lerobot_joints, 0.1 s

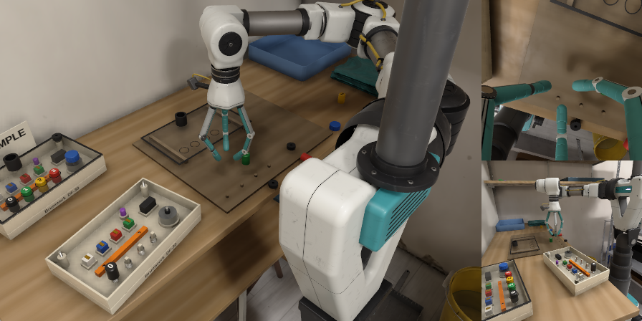R joints 92 51 -84 115 -89 95 -17, 435 -152 93, 0 1 -100, -17 -98 -1, 34, tips 0 -23 199, 20 12 200, -20 12 200. Torso joints 318. Base. Camera -127 376 711, 54 -55 -64, -71 -70 0
{"j1.pos": 92.1, "j2.pos": 51.3, "j3.pos": -83.6, "j4.pos": 114.7, "j5.pos": -88.6, "j6.pos": 94.9, "j7.pos": -16.6, "grip.pos": 19, "thumb_x.pos": 0.0, "thumb_y.pos": -23.1, "thumb_z.pos": 199.2, "index_x.pos": 20.1, "index_y.pos": 11.8, "index_z.pos": 199.6, "middle_x.pos": -20.2, "middle_y.pos": 11.8, "middle_z.pos": 199.7, "t1.pos": 318.0, "forward.pos": 0.0, "left.pos": 0.0, "turn_left.pos": 0.0}

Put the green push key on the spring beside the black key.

{"j1.pos": 91.4, "j2.pos": 59.1, "j3.pos": -83.8, "j4.pos": 113.2, "j5.pos": -89.6, "j6.pos": 94.7, "j7.pos": -30.9, "grip.pos": 20, "thumb_x.pos": 0.0, "thumb_y.pos": -23.1, "thumb_z.pos": 199.2, "index_x.pos": 20.2, "index_y.pos": 11.7, "index_z.pos": 199.6, "middle_x.pos": -20.1, "middle_y.pos": 11.6, "middle_z.pos": 199.8, "t1.pos": 317.6, "forward.pos": 0.0, "left.pos": 0.0, "turn_left.pos": 0.0}
